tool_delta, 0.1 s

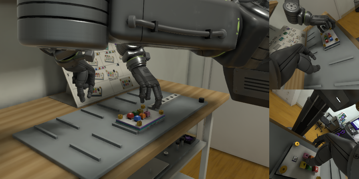R 53 277 749, -1 100 1, 64 1 -77, 49, tips 13 10 104, 20 73 106, 5 70 105, -8 33 55, -18 33 50. L -125 222 639, 0 100 0, -32 0 -95, 11, tips 12 -23 104, 12 -56 105, 6 -36 62, -8 -33 56, -18 -33 50. Base. Camera 361, 1 30 95, 100 -3 0

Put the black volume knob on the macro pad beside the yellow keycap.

R568495503499501526486t500506500i500489500m500493500l500500500 L500500500500500500501t500500500i500500500m500500500l500500500 B500500500
